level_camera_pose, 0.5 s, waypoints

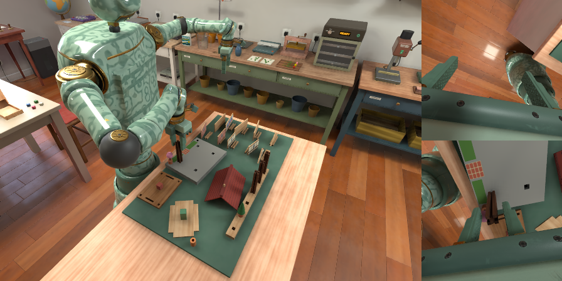R -123 592 683, 0 100 0, 82 1 -58, 36. L 90 518 1268, 0 100 0, -26 0 -97, 110. Base. Camera 710, 0 64 77, 100 -1 0
R469648421500600500582501442036 L522629567500600500474500403110 B500500500

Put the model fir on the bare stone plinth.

R469644421500600499582500443036
